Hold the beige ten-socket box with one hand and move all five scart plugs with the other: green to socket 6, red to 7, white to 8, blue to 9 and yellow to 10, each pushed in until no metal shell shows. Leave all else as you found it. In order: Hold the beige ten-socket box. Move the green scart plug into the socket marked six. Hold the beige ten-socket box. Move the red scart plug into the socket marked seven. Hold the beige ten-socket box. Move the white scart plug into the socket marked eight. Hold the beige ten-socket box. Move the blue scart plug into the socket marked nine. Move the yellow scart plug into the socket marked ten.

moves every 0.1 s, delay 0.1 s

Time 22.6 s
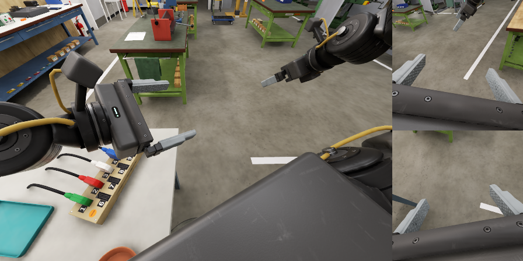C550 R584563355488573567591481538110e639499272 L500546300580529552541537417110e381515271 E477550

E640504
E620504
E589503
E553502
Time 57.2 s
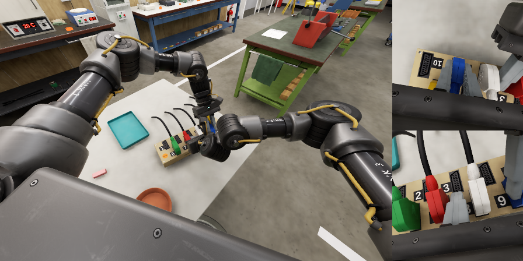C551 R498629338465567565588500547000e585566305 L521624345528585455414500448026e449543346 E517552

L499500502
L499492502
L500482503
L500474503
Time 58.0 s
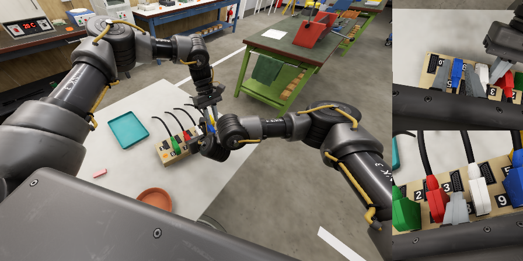C551 R498629339465567565588500547000e585566305 L521612349528585455415500448027e450535346 E517552

L497509537
L494517525499500499500
L496522512
L498525504
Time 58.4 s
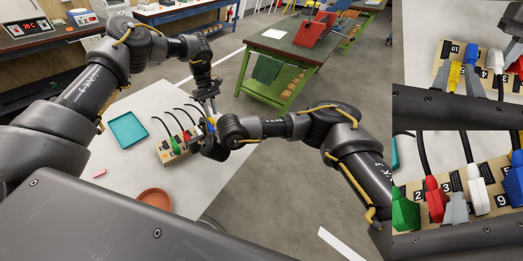C551 R498629338465567565588500547000e585566305 L521615360528584453414500448027e460535344 E517552

L500524502
L500524502
L499522502500500501500
L499516503
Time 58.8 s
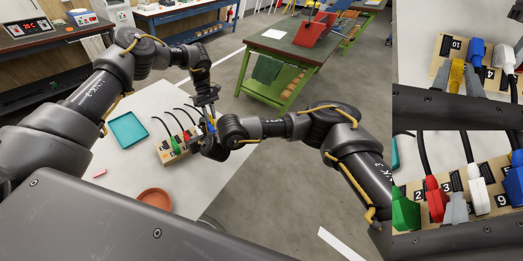C551 R498629338465567565588500547000e584566305 L520622360528584453414500448027e461541345 E517552

hold
L499506502500500500473
hold
hold
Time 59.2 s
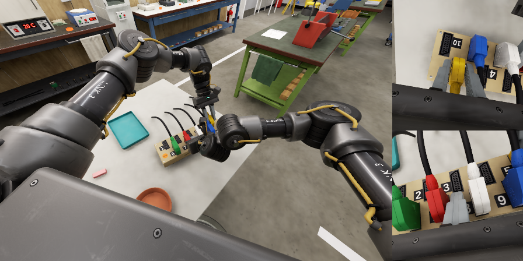C551 R498629339465567565588500547000e585566305 L520624360528584453414499448023e462542345 E517552

hold
hold
hold
L500500503
L500496503
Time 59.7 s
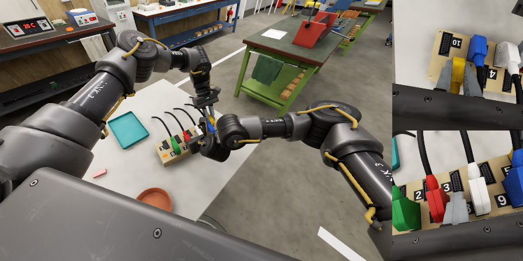C551 R498629339465567565588500547000e585566305 L520624360528584453414500448019e461542345 E517552

L500492503
L500489503
L500485503
L502485502
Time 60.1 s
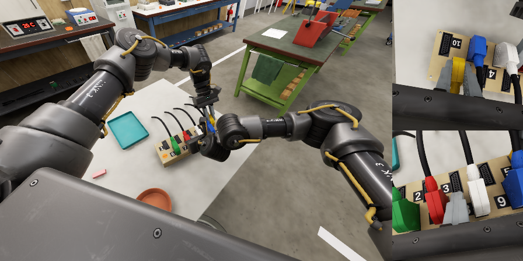C551 R498629338465567565588501547000e585566305 L520623359527584453414499448019e461541344 E517552

L509492498
L518501493
L524503490
L525503490
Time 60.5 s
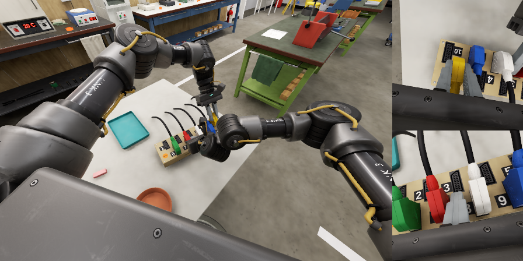C551 R498629338465567565588500547000e585566305 L525619358528584453414500448019e463539344 E517552

L521504491
L517506493
L510506497
hold
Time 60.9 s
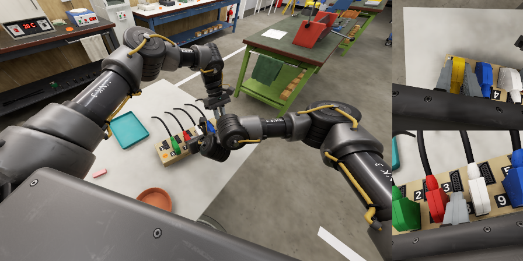C551 R498629338465567565588500547000e585566305 L533620354528584453414500448019e468540343 E517552

hold
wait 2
L499503503
L499506503
L499509503
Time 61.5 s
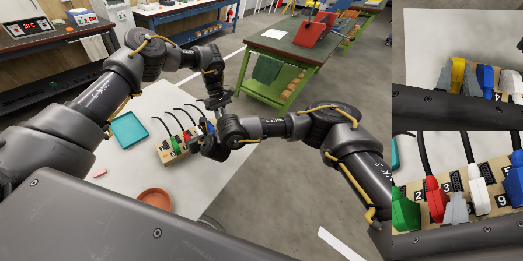C551 R498629338465567565588500547000e585566305 L533621353528584453414500448019e468541343 E517552

L500513503
L500515503
L499519503
L499521503
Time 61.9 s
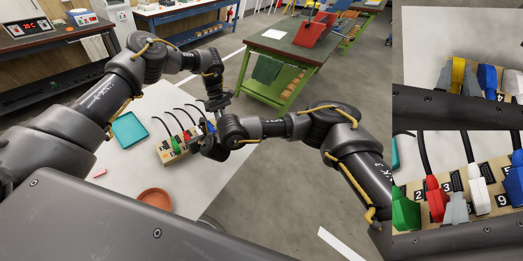C551 R498629339465567565588500547000e585566305 L533623354528584453414500448019e469543343 E517552

L500521503
L499516503
L499509503
L499502503
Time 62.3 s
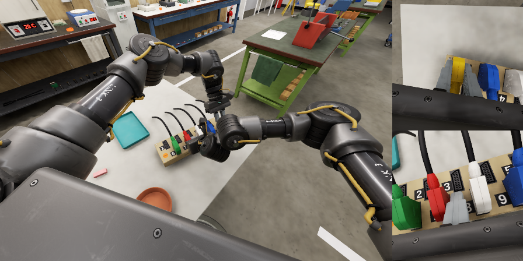C551 R498630339465567565588500547000e585567306 L534625354528584453414500448019e470544344 E517552

L499500503
hold
hold
L499500503500500500510
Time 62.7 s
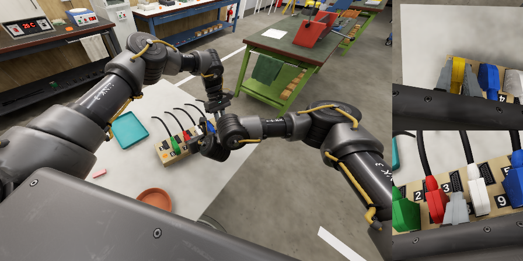C551 R498629338465567565588500547000e585566305 L533624353528584453414500448019e468543343 E517552

L499500503500500500508
hold
hold
L500501503
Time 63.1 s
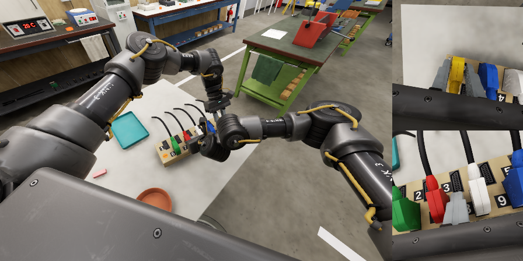C551 R498629338465567565588500547000e585566305 L533624353528584453414500448027e468543343 E517552

L501493503
R502518500 L501482503
R502507499 L500474502
R502492498 L499471501500500500507
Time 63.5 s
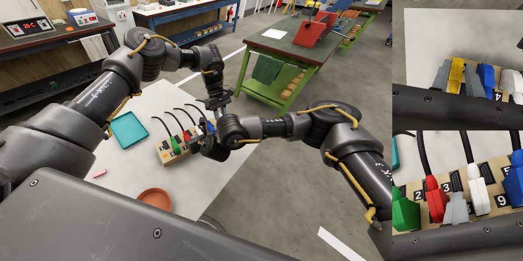C551 R498629338465568565588500547000e585566305 L533619353528584454414500448027e468540343 E517552

R505474491e493469505 L495467499
R509456483498500499510e495454506 L490462496500500500515
R512451475499500499506e494445504 L486460492
R513451475500500499520e492432500 L487460491500500500508
